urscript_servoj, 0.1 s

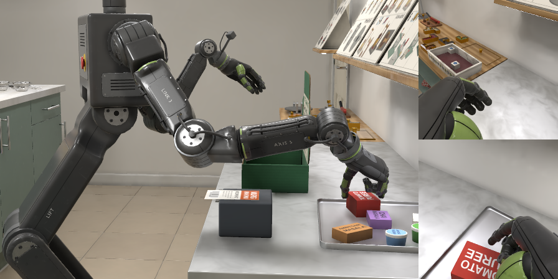R joints 18 42 15 71 61 -68 -4, 516 -498 49, 10 41 -91, 97 -25 -1, 47, tips 15 4 124, 15 89 126, 6 44 74, -10 40 66, -22 40 59. L joints 30 14 15 113 22 -93 46, 559 302 230, 41 -53 -74, -79 -61 0, 62, tips 15 -9 125, 21 -85 126, 4 -86 125, -12 -86 122, -27 -88 109. Torso joints 435. Base. Camera -244 -1741 415, 29 94 -17, 96 -30 0
servoj([0.3157, 0.7354, 0.2604, 1.2332, 1.0683, -1.1904, -0.0721]) # right
rq_move(130) # right
set_thumb([0.015, 0.004, 0.124]) # right
set_index([0.015, 0.089, 0.126]) # right
set_middle([0.006, 0.044, 0.074]) # right
set_ring([-0.010, 0.040, 0.066]) # right
set_little([-0.022, 0.040, 0.059]) # right
servoj([0.5229, 0.2452, 0.2700, 1.9665, 0.3815, -1.6178, 0.8032]) # left
rq_move(91) # left
set_thumb([0.015, -0.009, 0.125]) # left
set_index([0.021, -0.085, 0.126]) # left
set_middle([0.004, -0.086, 0.125]) # left
set_ring([-0.012, -0.086, 0.122]) # left
set_little([-0.027, -0.088, 0.109]) # left
set_torso([0.435])
set_base([0.000, 0.000, 0.0000])

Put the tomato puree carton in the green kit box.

servoj([0.3078, 0.7239, 0.2625, 1.2177, 1.0700, -1.1655, -0.0953]) # right
rq_move(153) # right
set_thumb([0.015, 0.013, 0.124]) # right
set_index([0.015, 0.081, 0.126]) # right
set_little([-0.021, 0.040, 0.059]) # right
set_index([0.021, -0.085, 0.125]) # left
set_middle([0.004, -0.085, 0.125]) # left
set_base([0.000, 0.000, 0.0001])
